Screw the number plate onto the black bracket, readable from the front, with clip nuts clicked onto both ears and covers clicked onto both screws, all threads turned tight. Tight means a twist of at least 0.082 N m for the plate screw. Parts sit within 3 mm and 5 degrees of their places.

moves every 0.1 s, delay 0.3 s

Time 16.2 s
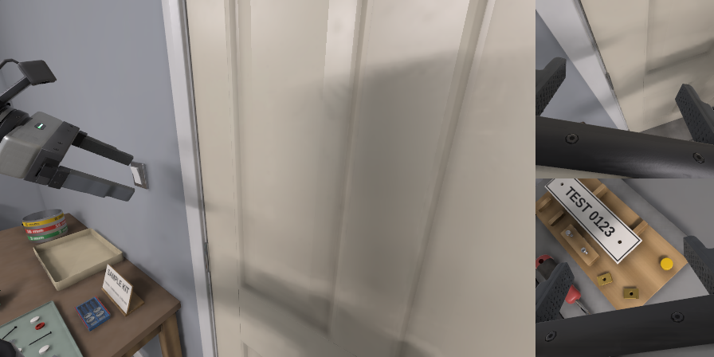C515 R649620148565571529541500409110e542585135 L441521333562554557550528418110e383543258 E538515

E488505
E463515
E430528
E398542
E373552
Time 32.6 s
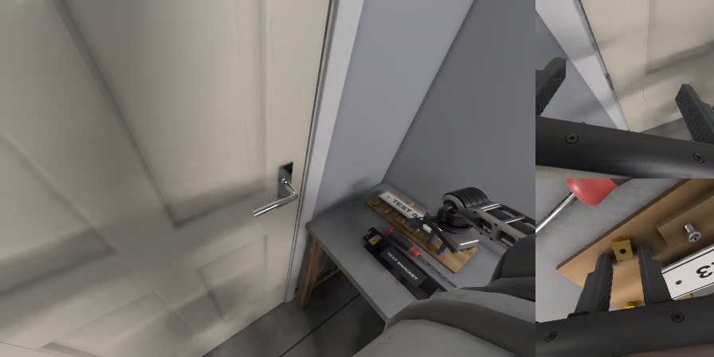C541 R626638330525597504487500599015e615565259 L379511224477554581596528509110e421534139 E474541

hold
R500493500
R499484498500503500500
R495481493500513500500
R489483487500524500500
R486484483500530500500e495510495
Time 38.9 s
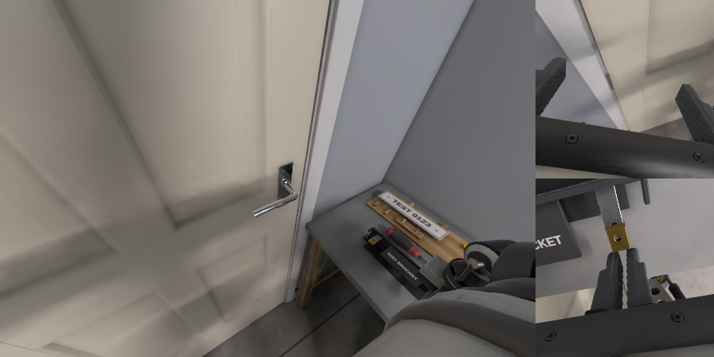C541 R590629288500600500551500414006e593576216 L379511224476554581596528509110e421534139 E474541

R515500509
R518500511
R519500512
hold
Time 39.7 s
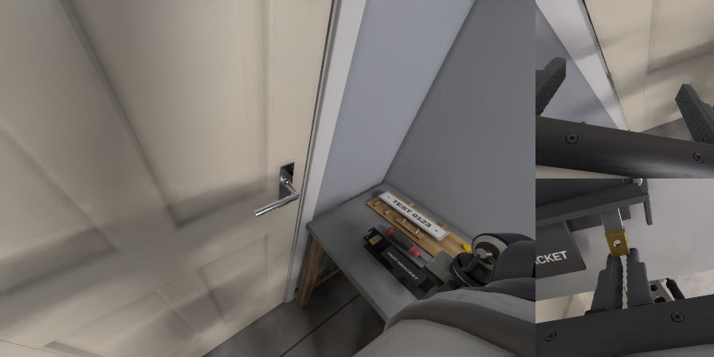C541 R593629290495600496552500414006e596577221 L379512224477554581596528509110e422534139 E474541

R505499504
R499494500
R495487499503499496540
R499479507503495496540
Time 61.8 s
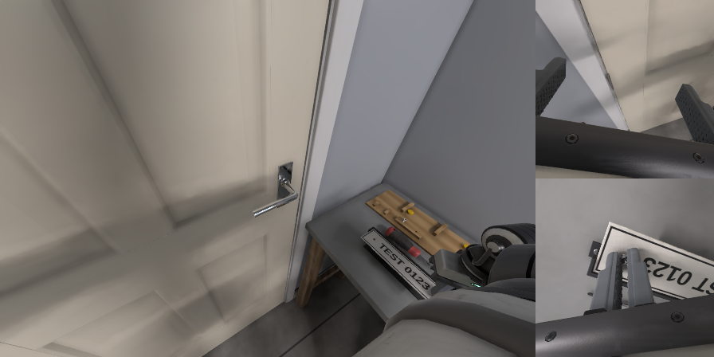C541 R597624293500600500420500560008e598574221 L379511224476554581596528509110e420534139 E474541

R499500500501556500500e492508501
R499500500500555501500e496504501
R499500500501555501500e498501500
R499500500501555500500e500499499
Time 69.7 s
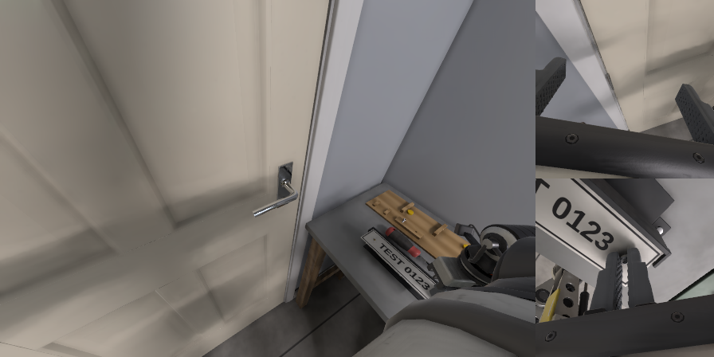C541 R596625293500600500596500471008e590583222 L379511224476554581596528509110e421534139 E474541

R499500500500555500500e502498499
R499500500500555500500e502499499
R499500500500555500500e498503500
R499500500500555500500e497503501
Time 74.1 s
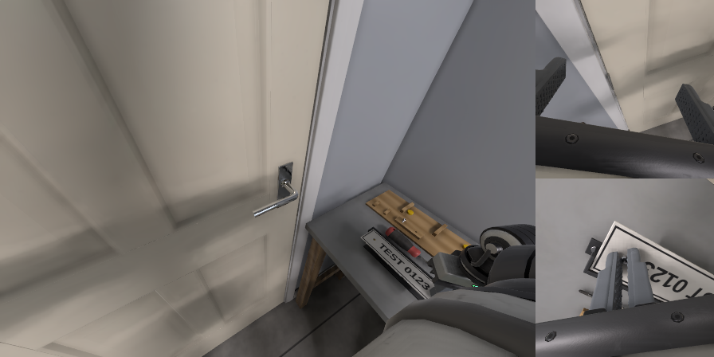C541 R597625292500600500405500530008e602570221 L379511224476554581596528509110e421534139 E474541

R499500500500523500500e488515500
R499500500500546500500
R499500500500554500500e475529502
R500500500501555500500
R499500500501556500500e482519503
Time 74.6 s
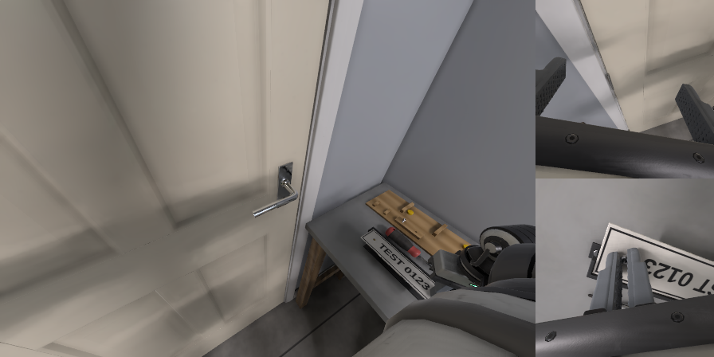C541 R596625292500600500420500560008e597575221 L379511224476554581596528509110e421534138 E474541

R499500500500555500500e494507502
R499500500500555500500e500500500
R500500500500555500500e501498499
R500500500500555500500e501499499
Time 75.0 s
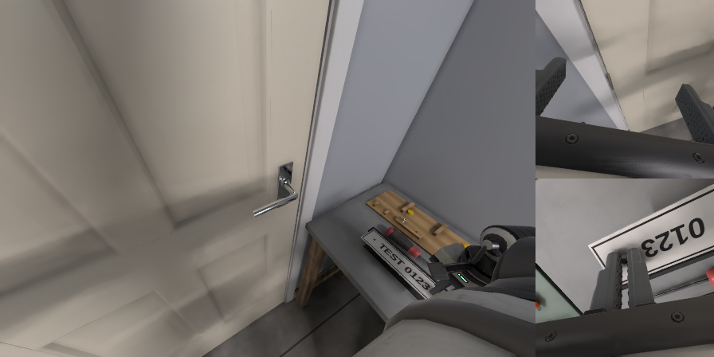C541 R596625293500600500490500600008e590583222 L379511224476554581596528509110e420534139 E474541

R500500500500555500500e499501500
R499500500501555500500e499501500
R499500500501555500500e500500499
R499500500500555500500e501499499
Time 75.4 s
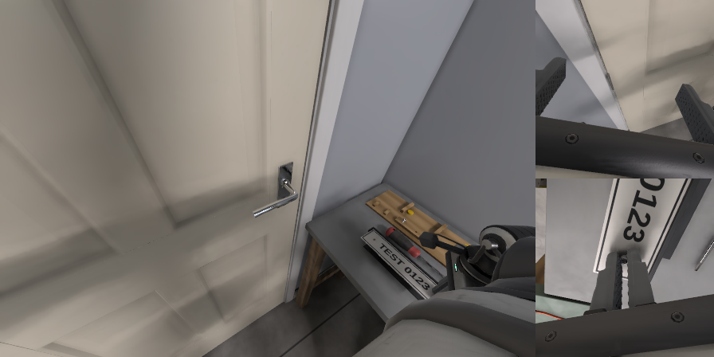C541 R597625293500600500567500575008e590583222 L379511224476554581596528509110e421534138 E474541

R499500500500555500500e501498500
R499500500500555500500e502498499
R499500500500555500500e498503501
R499500500500556500500e497504501
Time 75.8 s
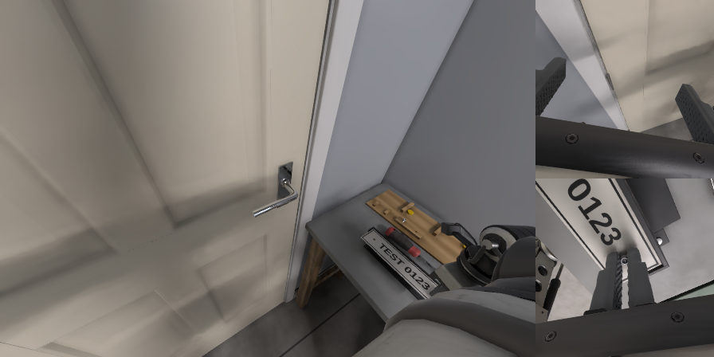C541 R596625293500600500600500501008e590582222 L379511224477554581596528509110e421534138 E474541

R499500500500556500500e499501500
R499500500500555500500e501499499
R499500500500555500500e502498499
R499500500500555500500e502498499
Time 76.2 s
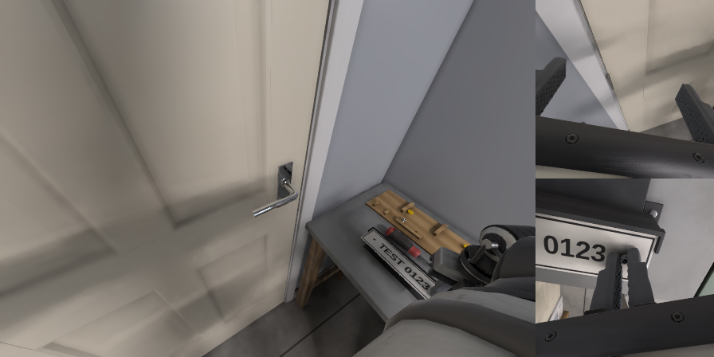C541 R597625293500600500568500427008e590583222 L379511224476554581596528509110e420534138 E474541

R499500500500555500500e499501500
R499500500500555500500e497503500
R499500500500555500500e499501500
R499500500500555500500e500500499
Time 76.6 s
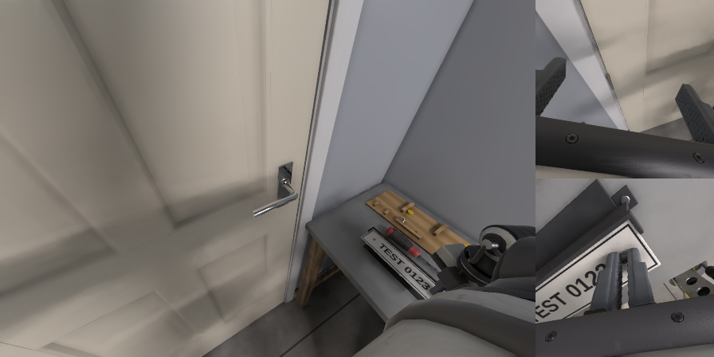C541 R597625293500600500492500400008e590583222 L379511224476554581596528509110e420534139 E474541

R499500500500551500510e493506501
R499500500500532500507
R500500500500508500500
R501500500500480500500
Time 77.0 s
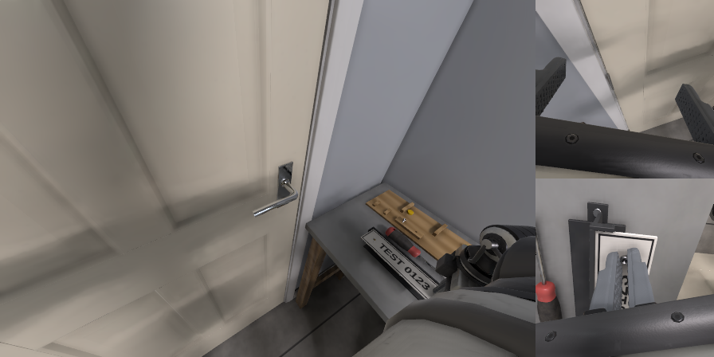C541 R596626293500600500423500436018e589584222 L379511224476554581596528509110e421534139 E474541

R501500500500457500500
R500500500500447500500
R499500500500446500500
R500500500500447500500e516482498
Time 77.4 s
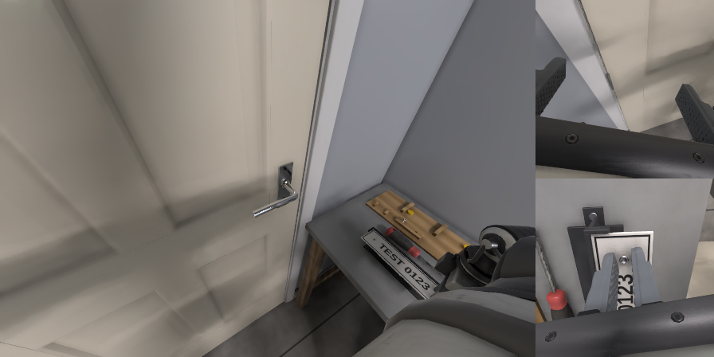C541 R597626293500600500439500421015e592581221 L379511224476554581596528509110e421534138 E474541

R500500500500447501500e506493499
R500500500500446501500e500500500
R501500500500446500500e500499500
R500500500500446500500e500500499
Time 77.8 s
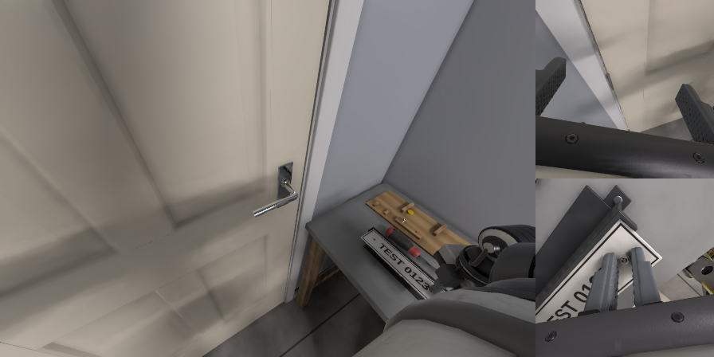C541 R596626293500600500515500401015e599573221 L379511224476554581596528509110e421534139 E474541

R500500500500446500500e500500499
R500500500500446500500e500501499
R500500500500446500500e499501499
R500500500500446500500e499500500
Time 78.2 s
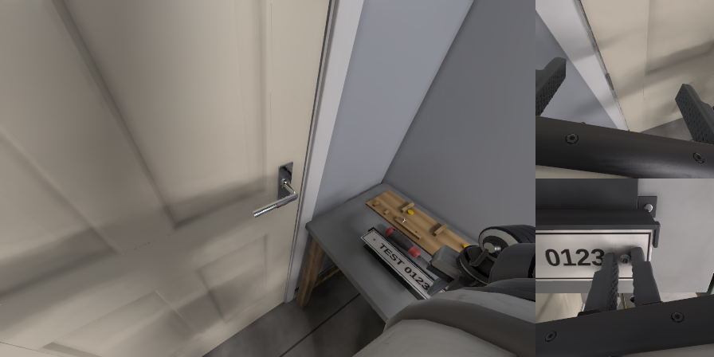C541 R596626293500600500582500443015e599573221 L379511224476554581596528509110e421534138 E474541

R500500500500446500500e498501500
R500500500500446500500e500499500
R500500500500446501500e500500500
R500500500500446501500e501500500
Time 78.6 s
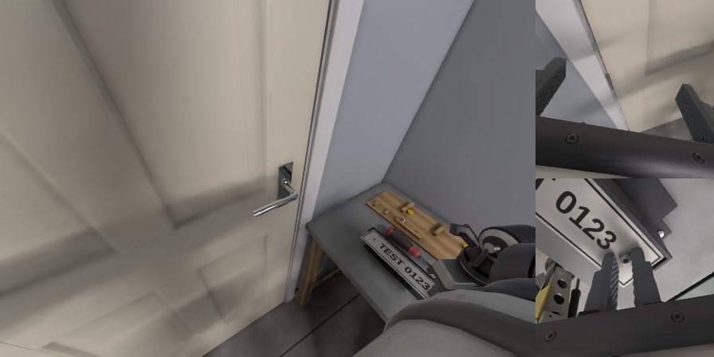C541 R596626293501600500598499520015e599573221 L379511224477554581596528509110e421534139 E474541

R500500500500447500500e500500500
R500500500500446500500e499501500
R500500500500446500500e499501500
R500500500500446500500e499502500
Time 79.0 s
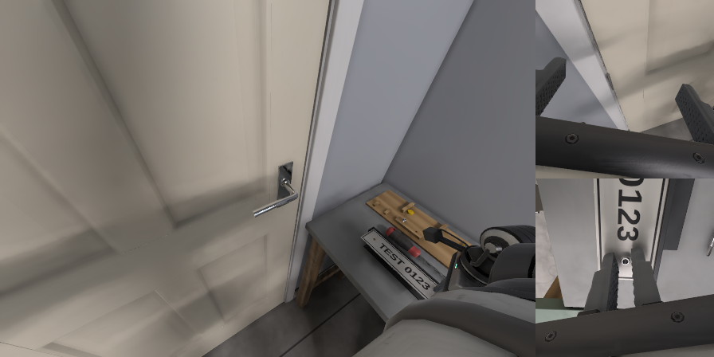C541 R596625293500600500553500585015e599573220 L379511224476554581596528509110e421534139 E474541

R500500500500446500500e501499500
R500500500500446500500e502497500
R500500500500446500500e501498500
R500500500500446500500e499501501
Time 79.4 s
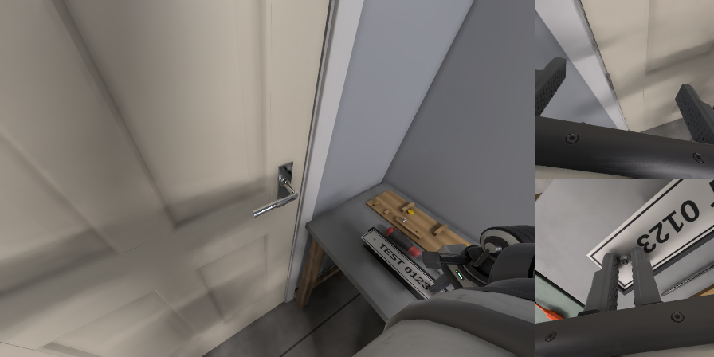C541 R596625293500600500475500597015e599573220 L379511224476554581596528509110e421533139 E474541

R500500500500450500500e505494501
R500500500500469500500
R500500500500489500500
R500500500500498500500
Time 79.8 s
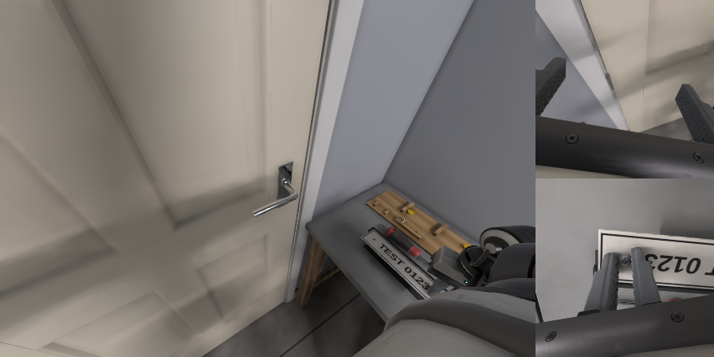C541 R596625293500600500414500551015e600571220 L379511224476554581596528509110e421534139 E474541

R500500500500500500485
hold
hold
hold
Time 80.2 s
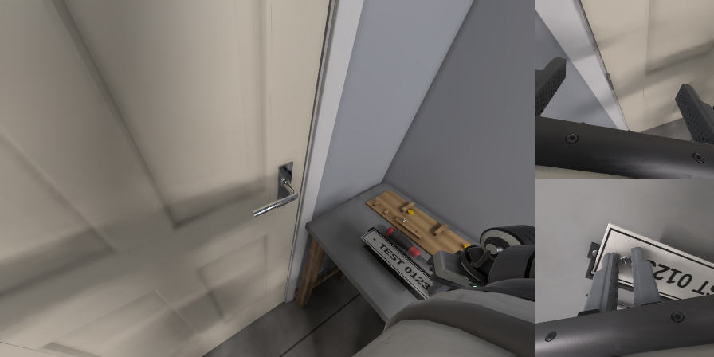C541 R596625293500600500409500542013e601570220 L379511224476554581596528509110e421534139 E474541

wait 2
R499500500500522500500e489514500
R499500500500545500500
R500500500500554500500e476528503
R500500500500554500500
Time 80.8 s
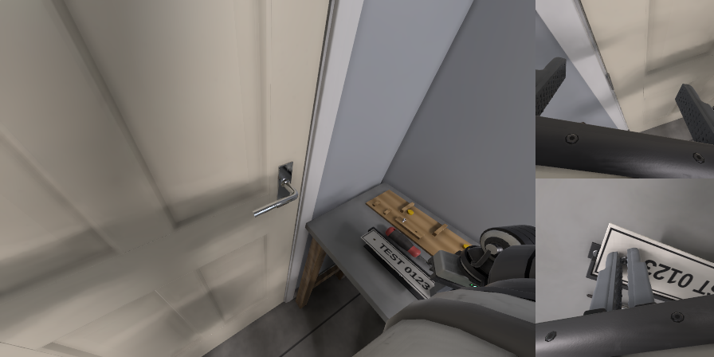C541 R596625292500600500415500553008e599572220 L379511224476554581596528509110e420534139 E474541

R499500500500554500500e483518504
R499500500500554500500e494506501
R499500500500554500500e500500500
R500500500500553500500e499501500
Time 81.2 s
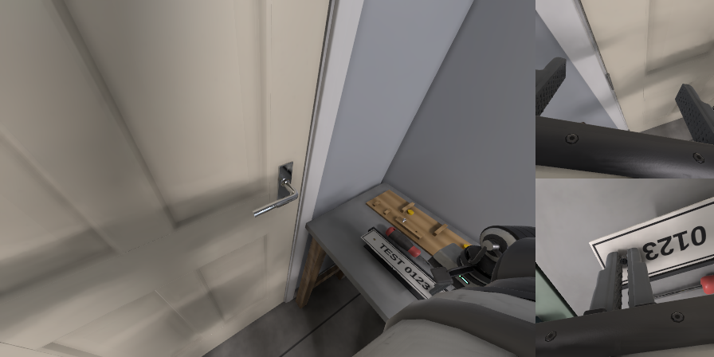C541 R597625293500600500480500598008e590582222 L379511224476554581596528509110e420534139 E474541

R500500500500553500500e499501500
R500500500500554500500e501499499
R499500500500555500500e502498499
R499500500500554500500e502498499
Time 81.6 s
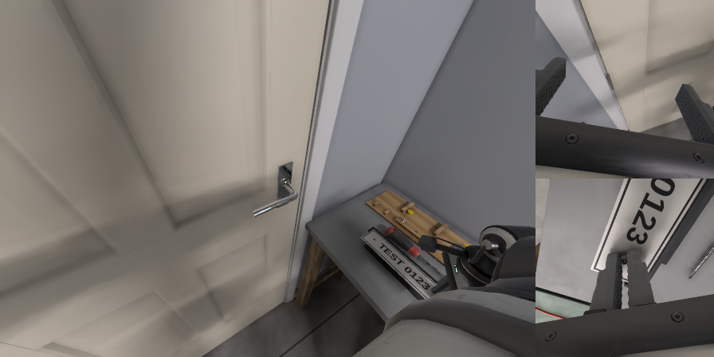C541 R597626293500600500556500583008e590583222 L379511224476554581596528509110e421534139 E474541

R499500500500554500500e499501501
R499500500500554500500e498502501
R499500500500554500500e500501501
R499500500500554500500e501499500
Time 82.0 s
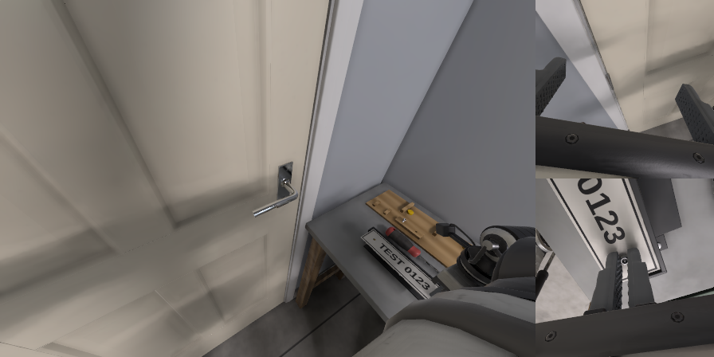C541 R596626293500600500599500516008e590582222 L379511224476554581596528509110e420534139 E474541

R499500500500555500500e499500501
R499500500500555500500e498502501
R499500500500554500500e500501501
R499500500499554500500e502499500
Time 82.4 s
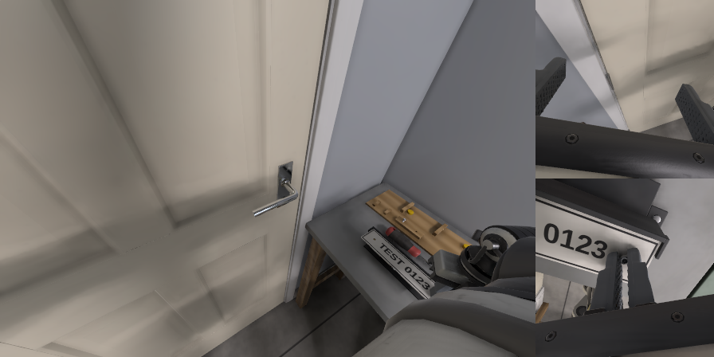C541 R596626293500600500579500439008e590583222 L379511224476554581596528509110e420534139 E474541

R499501500499554500500e502498500
R499501500500554500500e499501501
R499501500500554500500e499502500
R500501500500555500500e500500500
